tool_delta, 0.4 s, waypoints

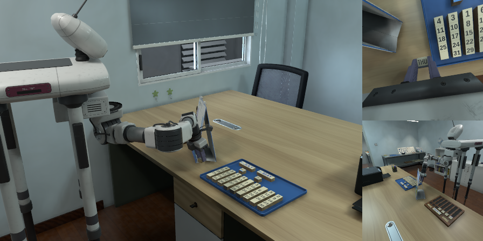R 80 723 1475, 26 95 18, 58 0 -81, 25. Base. Camera 1558, -1 34 94, 100 3 0

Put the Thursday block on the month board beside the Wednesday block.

R489342495500497500494 B500500500
